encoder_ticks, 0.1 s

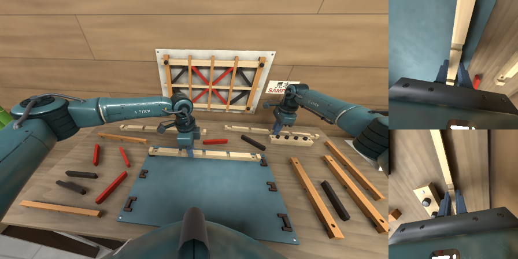R joints 84 39 -88 43 -92 85 -76, 603 -404 19, 1 0 -100, 99 -16 1, 11. L joints 90 20 -95 92 -86 78 -27, 455 11 42, -3 -14 -99, 99 -14 -1, 23. Torso joints 324. Base. Head 0 40. Camera 114 1 442, 77 0 -64, 0 -100 0
3002,2491,1043,2543,1005,3011,1183,11,3068,2275,965,3089,1066,2934,1740,23,324,0,0,2048,2047,2503

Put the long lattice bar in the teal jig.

3002,2491,1044,2542,1005,3011,1181,0,3067,2274,970,3092,1070,2928,1726,0,324,0,0,2048,2045,2502
